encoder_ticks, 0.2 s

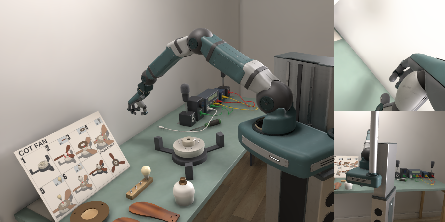R joints 69 52 73 19 -16, 317 -658 180, -16 -5 -99, 55 -83 -5, 18, tips 17 24 107, 17 70 108, 6 43 74. Torso joints 707. Base. Camera 760 699 746, -38 -85 -37, -89 44 -10
2834,2642,2883,2267,1869,18,17,24,107,17,70,108,6,43,74,707,0,0,2048

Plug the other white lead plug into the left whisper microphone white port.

2881,2671,2880,2212,2004,18,17,24,107,17,69,108,6,43,74,707,0,0,2048
